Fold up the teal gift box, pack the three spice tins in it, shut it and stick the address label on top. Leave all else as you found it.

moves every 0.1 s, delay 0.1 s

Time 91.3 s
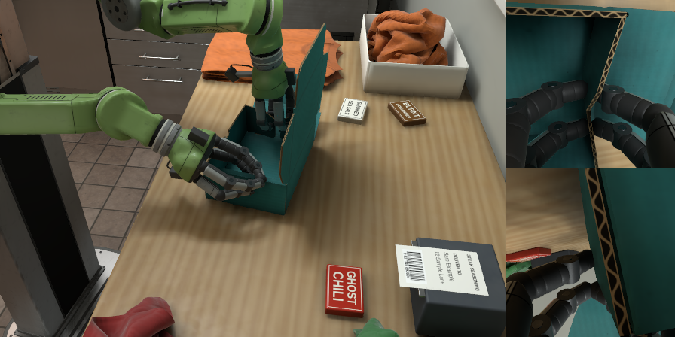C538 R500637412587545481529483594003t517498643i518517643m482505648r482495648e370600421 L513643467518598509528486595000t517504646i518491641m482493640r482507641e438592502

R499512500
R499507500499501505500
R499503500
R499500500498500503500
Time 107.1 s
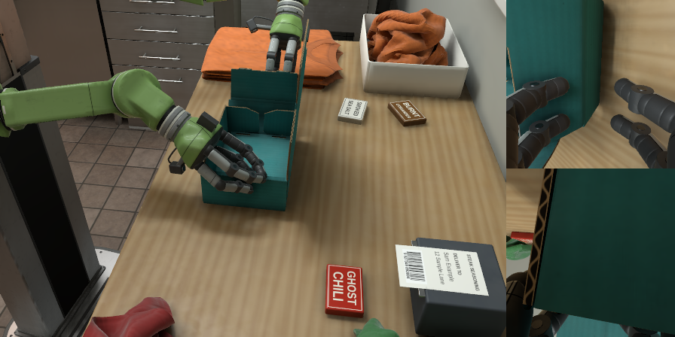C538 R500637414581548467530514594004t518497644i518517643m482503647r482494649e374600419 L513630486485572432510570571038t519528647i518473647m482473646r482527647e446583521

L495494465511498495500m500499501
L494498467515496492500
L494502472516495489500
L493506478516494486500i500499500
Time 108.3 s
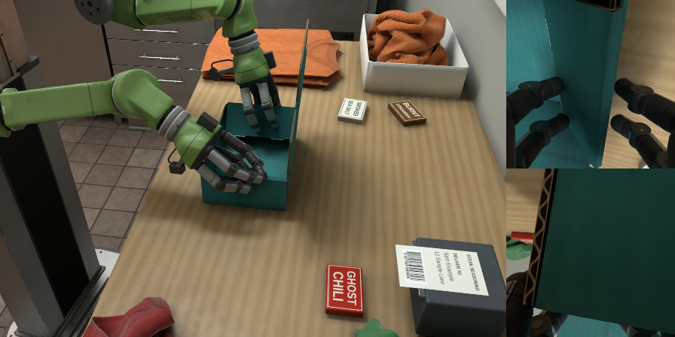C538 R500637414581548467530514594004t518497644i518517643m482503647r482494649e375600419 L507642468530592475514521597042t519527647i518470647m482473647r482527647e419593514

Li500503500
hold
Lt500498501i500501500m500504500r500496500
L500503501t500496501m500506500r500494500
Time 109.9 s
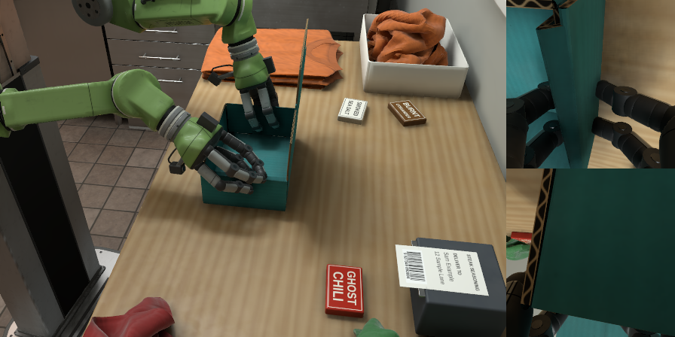C538 R500637414581548467530514594004t518497644i518517643m482503647r482494649e374600419 L507645471531592476515520597006t519510641i518487643m482487645r482507642e418594515

hold
L501500500500500500500
L501501500502500500500
L501503500504500500500
L501504499506500499500m500531482
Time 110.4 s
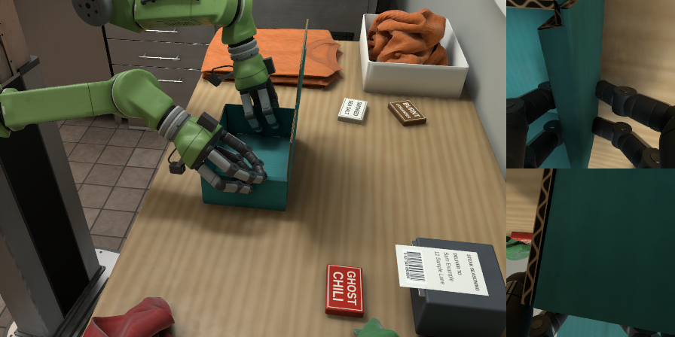C538 R500637414581548467530513594004t518497644i518517643m482503647r482494649e374600419 L507645471531592478515519597006t519510641i518488643m482487644r482507642e418594515

L500505499507500499500t500493497m500530482
L500506498507500499500
L500508498508500500500
L500510498509500500500m500528483
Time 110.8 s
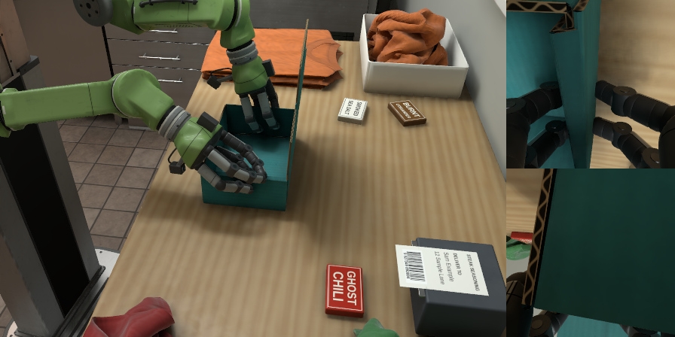C538 R500637414581548467530514594004t518497644i518517643m482503647r482494649e375600419 L508646471533593486515510598003t519509641i518489642m482489644r482508642e419594514

L500512498510500499500i500518490
L500512498510500499500m500527484
L500512498t500492496i500518490m500526485r500475486
L500512499503501502500t500491496i500518491
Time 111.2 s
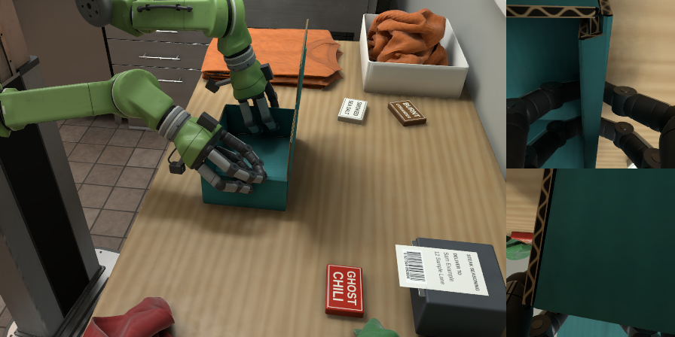C538 R500637414581548467530514594004t518497644i518517643m482503647r482494649e375600419 L508646471536593498514497599003t519509641i518490641m482491643r482509642e421594513

hold
hold
L500508500500501502500t500493497i500513494m500519490r500479490
L500504499499501502500t500498499i500505498m500507497r500492497
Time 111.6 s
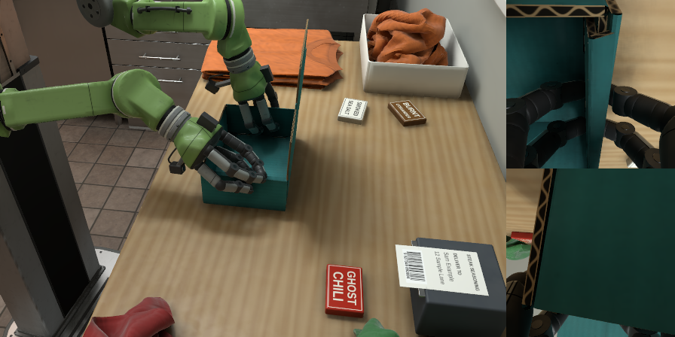C538 R500637414581548467530514594004t518497644i518517643m482503647r482494649e375600419 L508646471535593500514495599003t519510641i518490641m482491642r482510642e422594512

L500500499498501502500t500501500i500499500m500499500r500500501
L500497499497501501500t500501500r500501500
L500496499t500501500i500499500m500499500r500501500
L500496499499500500500t500501500i500499500m500499500r500501500
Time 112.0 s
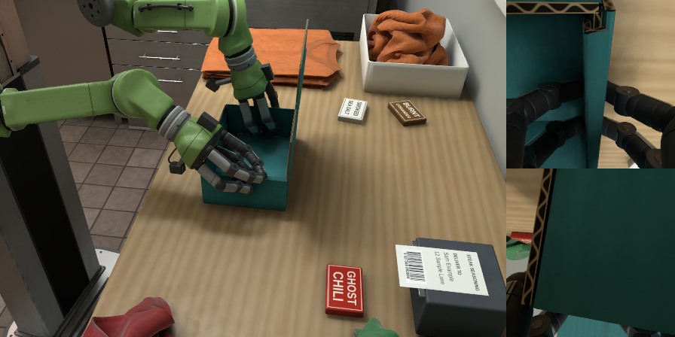C538 R500637414581548467530514594004t518497644i518517643m482503647r482494649e374600419 L507645471534594497515498599008t519512642i518488641m482489643r482512643e421594512

L500497499499500501500t500503500i500498500m500498500r500502500
L500498500499500500500m500498499
L500497500499500496500i500500499r500501499
L500495500499500490500
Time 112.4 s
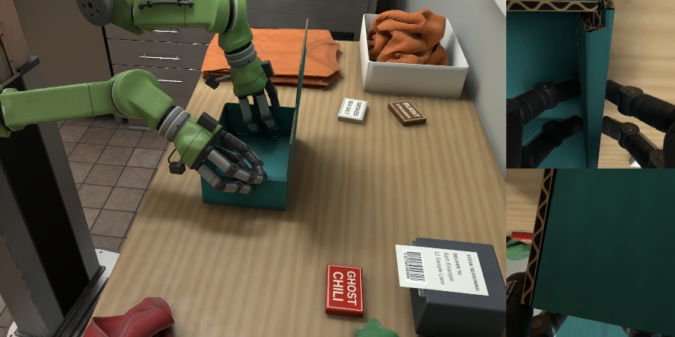C538 R500637414581548467530513594004t518497644i518517643m482503647r482494649e374600419 L507644470534594495515500599015t519515642i518484642m482486643r482515643e421593513

L499494500497500484500t500498500
L498493501497500480500i500503498r500499500
L498492501497500478500i500504498m500501500
L499491500496500478500
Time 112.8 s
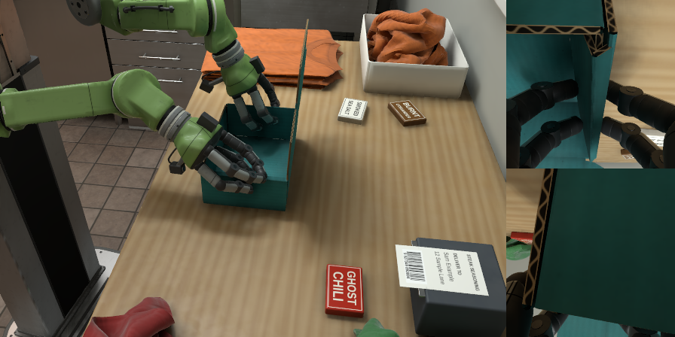C538 R500637414581548467530514594004t518497644i518517643m482503647r482494649e374600419 L507641470552585493515500599015t519514642i518483642m482486642r482515643e412596518

L499491500496500478500i500504498
L500492500497500478500t500499499i500505499
L500494500497500480500
L499496500497501484500i500505499
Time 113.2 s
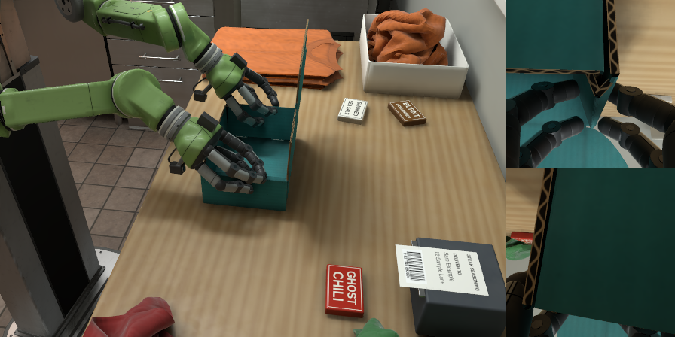C538 R500637414581548467530514594004t518497644i518517643m482503647r482494649e375600419 L507637470575565489514500599015t519514642i518484641m482487642r482515643e402597527

L500497500498501489500
L500498499499500493500i500505498
L501499499500500496500t500498499i500506498
hold
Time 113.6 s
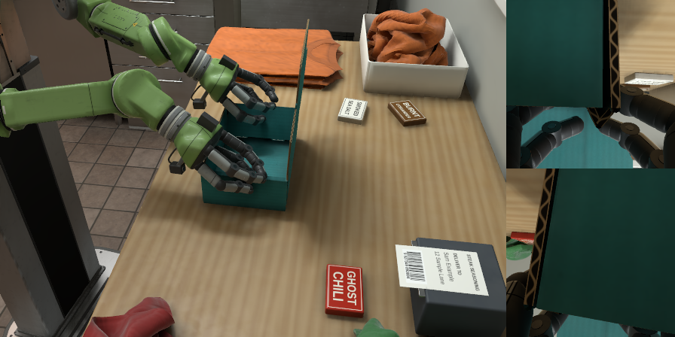C538 R500637414581548467530514594004t518497644i518517643m482503647r482494649e375600419 L507635470585551487515500599014t519515642i518484642m482487642r482515643e399598531

hold
L501501500t500497498
hold
Lt500496498i500506498
L502502501
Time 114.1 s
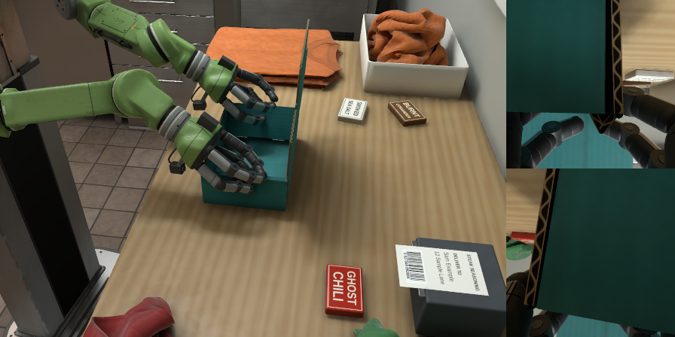C538 R500637414581548467530513594004t518497644i518517643m482503647r482494649e375600419 L507635470586550487515500599014t519515641i518485641m482487642r482515643e399598532

Lt500496499
L501501500
Lt500497499
Li500506498
Lt500509505i500492505m500496504r500502504
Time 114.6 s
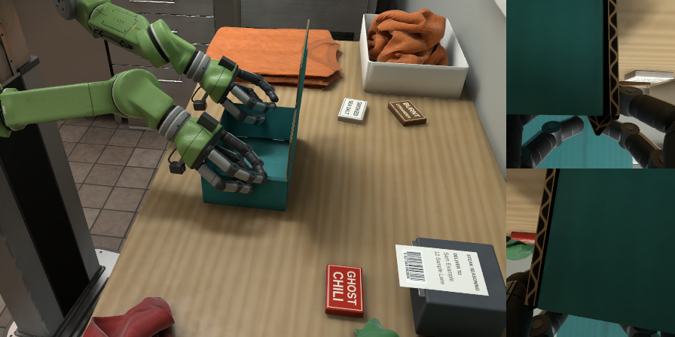C538 R500637414581548467530513594004t518497644i518517643m482503647r482494649e375600419 L507635470586550487515500599013t519514641i518485641m482487642r482515643e399598532

L502500500t500510505i500491505
L503500500m500498503r500501503
L503500501499500501500m500502501r500497500
L502500501498500501500m500504500r500495500
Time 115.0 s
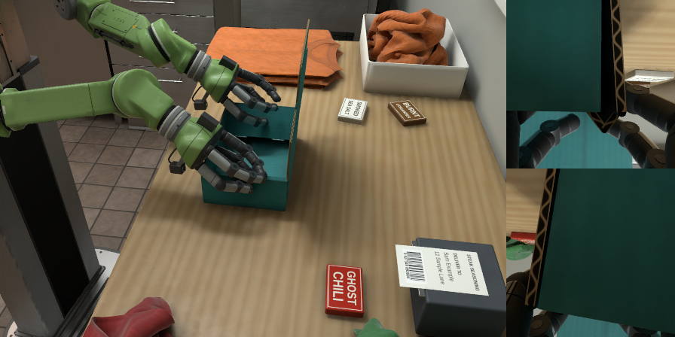C538 R500637414581548467530513594004t518497644i518517643m482503647r482494649e375600419 L508635471586550487515500599031t519523646i518476646m482483646r482517647e399598531

L501501501498500500500i500499500m500505500r500495500
L501501501498500500500m500505500r500496500
Lm500504500r500495500
L501501500499500500500m500505500r500495500
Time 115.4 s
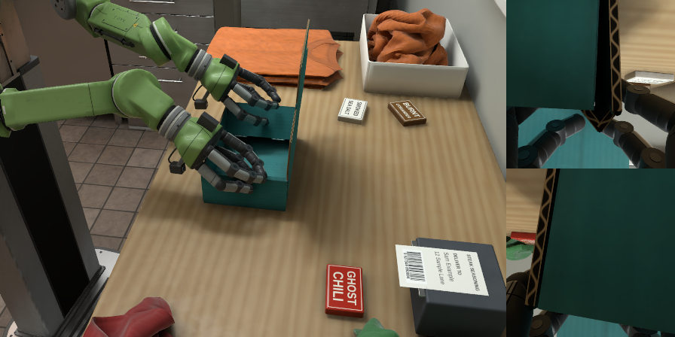C538 R500637414581548467530513594004t518497644i518517643m482503647r482494649e375600419 L508635471585550485515503599034t519524646i518474646m482488646r482511646e398598532

L501501500498500500500i500500501m500505500r500495500
L501501500498500501500i500500501m500505500r500495500
L501501500498500501500i500501499m500501499r500499499
Lt500492498i500513496m500511494r500489494
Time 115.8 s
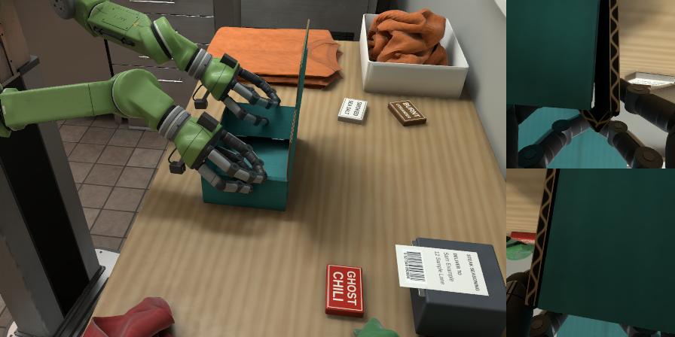C538 R500637414581548467530513594004t518497644i518517643m482503647r482494649e375600419 L508635471585550484515506599035t519524646i518473647m482493647r482507647e397598532

Lt500484495i500524492m500521488r500479488
Lt500481492i500530488m500526484r500473483
Lt500488494r500475484
Lt500488495i500520492m500528484r500472484
